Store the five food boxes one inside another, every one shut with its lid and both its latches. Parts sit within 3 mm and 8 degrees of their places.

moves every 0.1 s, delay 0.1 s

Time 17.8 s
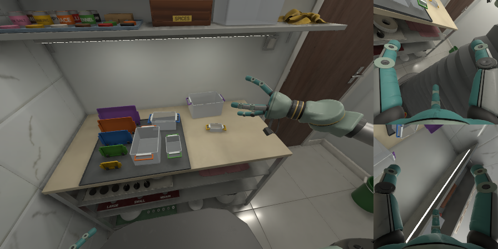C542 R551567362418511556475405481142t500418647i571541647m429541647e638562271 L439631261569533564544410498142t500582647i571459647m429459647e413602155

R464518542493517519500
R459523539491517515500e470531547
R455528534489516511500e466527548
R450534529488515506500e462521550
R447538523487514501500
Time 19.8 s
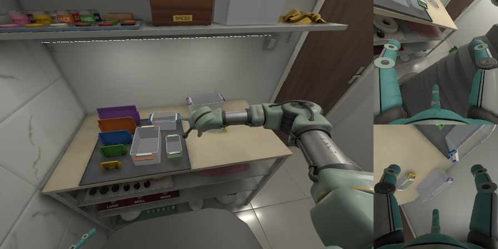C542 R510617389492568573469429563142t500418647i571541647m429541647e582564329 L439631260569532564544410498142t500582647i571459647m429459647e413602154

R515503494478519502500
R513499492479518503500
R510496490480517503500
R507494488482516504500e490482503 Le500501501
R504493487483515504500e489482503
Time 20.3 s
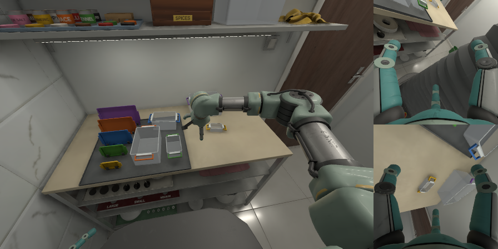C542 R516619386505586550490450586142t500418647i571541647m429541647e578556331 L439631260569532564544410498142t500582647i571459647m429459647e413602154

R503491487484513504500e489482503
R501490487484512504500
R499489487485511504500
R498488487486511504500
R497488488488510504500
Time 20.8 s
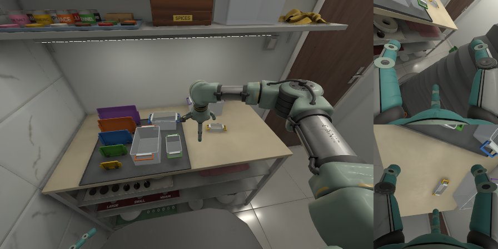C542 R516616381507595529508470595142t500418647i571541647m429541647e575549332 L439631260569532564544410498142t500582647i571459647m429459647e414602154

R497488489489509504500
R496488490491507504500
R496489490491506504500
R496489492493506503500
R497490493494505503500
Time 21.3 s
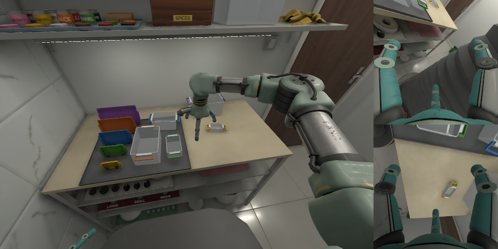C542 R515612376505599515521484597142t500418647i571541647m429541647e573546332 L439631260569532564544410498142t500582647i571459647m429459647e414602154

R497492494495504502500
R498494495496503502500
R499495496
hold
hold
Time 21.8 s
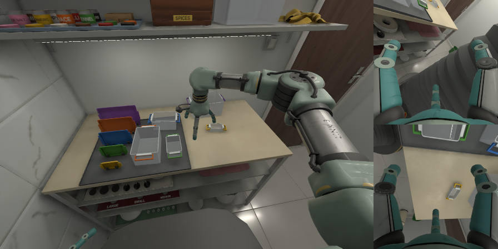C542 R513609374503600509525491596142t500418647i571541647m429541647e572544332 L439631260569532564544410498142t500582647i571459647m429459647e414602154

hold
hold
hold
hold
R501498498
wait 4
B500501504
B501504515
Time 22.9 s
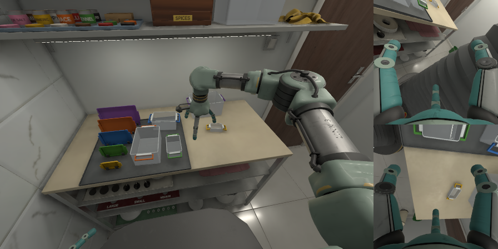C542 R514609374503600509526491596142t500418647i571541647m429541647e572543332 L439631260569532564544410498142t500582647i571459647m429459647e414602154

B502508532
B502512548
B503516560
R497498498 B503518569
B503519573
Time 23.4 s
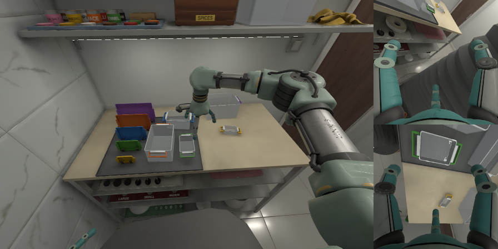C542 R513609374502600509526491596142t500418647i571541647m429541647e571543332 L438631260569533564544410498142t500582647i571459647m429459647e413602154

R500498498500500500500 B503519573
B503518567
B502515557
B502511544
B501507528
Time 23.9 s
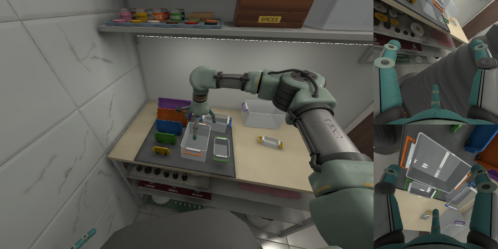C542 R514609374503600508526491596142t500418647i571541647m429541647e573543332 L439631260569532564544410498142t500582647i571459647m429459647e415602154

hold
hold
hold
hold
hold
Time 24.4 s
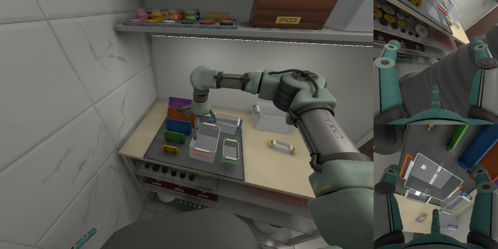C542 R514609374502600508526491596142t500418647i571541647m429541647e572543332 L439631260569532564544410498142t500582647i571459647m429459647e414602154

hold
hold
hold
hold
Rt500502500i497498500m503498500
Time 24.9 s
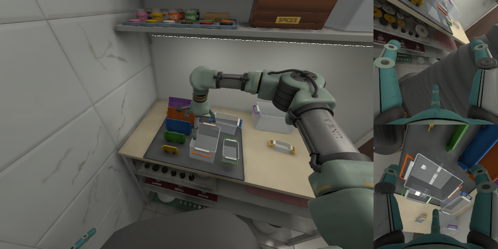C542 R514609374502600508526491596142t500418647i571541647m429541647e572543332 L439631260569532564544410498142t500582647i571459647m429459647e414602154

Rt500504500i494496501m506496501
Rt500524507i479488506m521488506
Rt500531507i479488505m521488505
Rt500530505i479488503m521488503
Ri479488501m521488501
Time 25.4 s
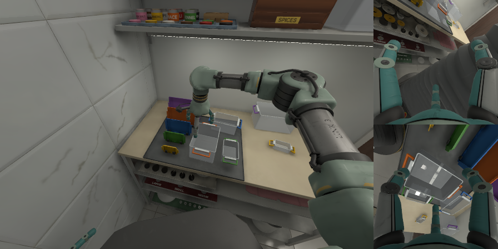C542 R513609374502600508526491596107t500440653i554531651m446531651e572543332 L439631260569532564544410498142t500582647i571459647m429459647e414602154

Rt500511499i482490499m518490499
Rt500508498i486492498m514492498
Rt500509497i491495497m509495497
Rt500511495i493496496m507496496
Rt500511494i494497496m506497496
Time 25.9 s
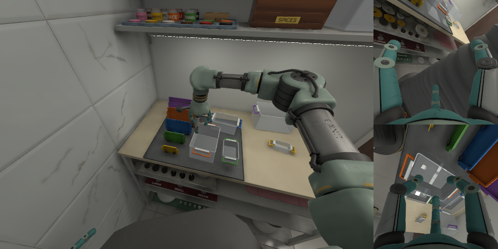C542 R514609374502600508526491596053t500463652i529517650m471517650e572543332 L439631260569532564544410498142t500582647i571459647m429459647e414602154

hold
Rt500503498i498499499m502499499
hold
R496502498t500502500i497498499m503498499
R488508498t500509497i488493495m512493495
R474517496t500502500i496498499m504498499
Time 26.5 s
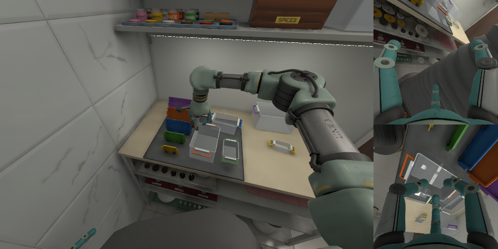C542 R514609374502600508526491596037t500474646i523513646m477513646e572543332 L439631260569532564544410498142t500582647i571459647m429459647e414602154

R461527495t500508497i489494495m511493495
R450534494499500500500t500496502i505503503m495503503
R445538494i506503503
R443540493
R443540493500499501500
